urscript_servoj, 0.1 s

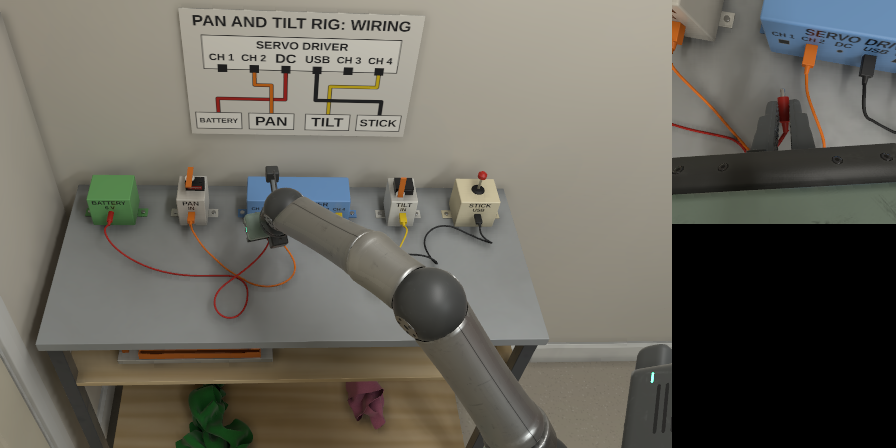R joints -17 34 -31 86 4 35 26, 702 -108 85, 44 -29 -85, -56 -83 -1, 10. Torso joints 343. Camera 88 599 1154, 36 -57 -74, -80 -60 7
servoj([-0.2926, 0.5896, -0.5427, 1.4994, 0.0710, 0.6128, 0.4555])
rq_move(231)
set_torso([0.343])

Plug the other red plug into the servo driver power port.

servoj([-0.2991, 0.6519, -0.6317, 1.4865, 0.0684, 0.6332, 0.5974])
rq_move(255)
